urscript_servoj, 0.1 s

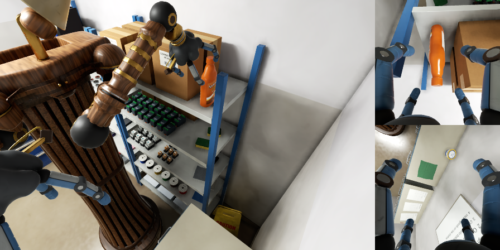R joints 59 109 -54 106 106 -107 75, 619 -282 873, 29 1 -96, 90 -34 27, 195, tips 0 -110 179, 109 0 179, 0 109 179, -109 0 179. L joints -48 95 41 120 -125 -89 -44, 462 416 893, 3 62 -78, -72 -53 -45, 139, tips 0 80 179, 79 0 179, 0 -79 179, -79 0 179. Torso joints 806. Camera 909 -215 1265, -46 57 -68, 78 62 0
servoj([1.0251, 1.9071, -0.9439, 1.8482, 1.8544, -1.8658, 1.3144]) # right
rq_move(0) # right
set_thumb([0.000, -0.110, 0.179]) # right
set_index([0.109, 0.000, 0.179]) # right
set_middle([0.000, 0.109, 0.179]) # right
set_ring([-0.109, 0.000, 0.179]) # right
servoj([-0.8323, 1.6652, 0.7120, 2.1001, -2.1850, -1.5478, -0.7680]) # left
rq_move(73) # left
set_thumb([0.000, 0.080, 0.179]) # left
set_index([0.079, 0.000, 0.179]) # left
set_middle([0.000, -0.079, 0.179]) # left
set_ring([-0.079, 0.000, 0.179]) # left
set_torso([0.806])

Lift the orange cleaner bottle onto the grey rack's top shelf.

servoj([-0.8421, 1.6825, 0.6751, 2.0568, -2.2221, -1.5896, -0.7523]) # left
rq_move(72) # left
set_ring([-0.080, 0.000, 0.179]) # left
